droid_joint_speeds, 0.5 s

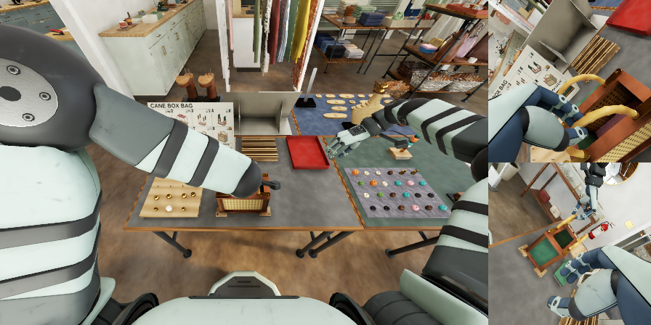R joints 126 43 26 63 18 -84 -127, 518 -328 250, -3 17 -99, -13 98 17, 29, tips 13 18 104, 20 60 106, 5 60 105, -9 34 56. L joints 145 -5 56 123 53 2 35, 427 0 226, 2 0 -100, -100 -7 -2, 6, tips 13 -27 105, 20 -45 105, 6 -47 106, -8 -36 47. Torso joints 744. Base. Head 0 50. Camera 131 -2 680, 64 0 -77, 0 -100 0

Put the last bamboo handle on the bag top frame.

[0.00, 0.00, 0.00, 0.00, 0.00, 0.00, 0.00, 0.63, 0.000, 0.000, 0.000, 0.000, 0.000, 0.000, 0.000, 0.000, 0.000, 0.000, 0.000, 0.000, -0.01, -0.01, -0.01, 0.01, -0.01, 0.02, 0.00, 1.00, 0.000, 0.000, 0.000, 0.000, 0.000, 0.000, 0.000, 0.000, 0.000, 0.000, 0.000, 0.000, 0.000, 0.000, 0.000, 0.000, 0.00, 0.00]
